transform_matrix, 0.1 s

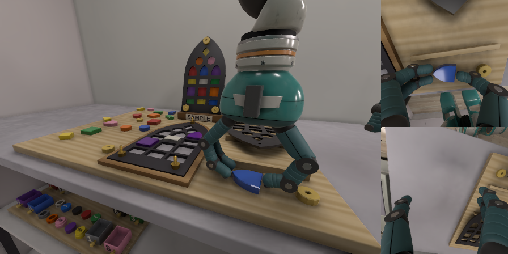R 375 -299 931, 0 0 -100, 0 100 0, 126, tips 0 -75 146, 12 74 147, -12 74 147. L 375 -66 844, 0 0 -100, -47 -88 0, 39, tips 0 29 130, 12 -27 130, -12 -28 131. Base. Camera 193 5 981, 95 5 -31, 6 -100 0
right matrix: -1.000 0.001 -0.001 0.375 0.001 1.000 0.001 -0.299 0.001 0.001 -1.000 0.931; gripper: 0.126; thumb: 0.000 -0.075 0.146; index: 0.012 0.074 0.147; middle: -0.012 0.074 0.147
left matrix: 0.880 -0.474 -0.002 0.375 -0.474 -0.880 0.002 -0.066 -0.002 -0.001 -1.000 0.844; gripper: 0.039; thumb: 0.000 0.029 0.130; index: 0.012 -0.027 0.130; middle: -0.012 -0.028 0.131
base: 0.000 0.000 0.000

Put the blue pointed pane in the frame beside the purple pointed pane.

left matrix: 0.880 -0.475 -0.002 0.374 -0.475 -0.880 0.001 -0.066 -0.002 0.000 -1.000 0.844; gripper: 0.030; thumb: 0.000 0.024 0.130; index: 0.012 -0.022 0.131; middle: -0.012 -0.023 0.131
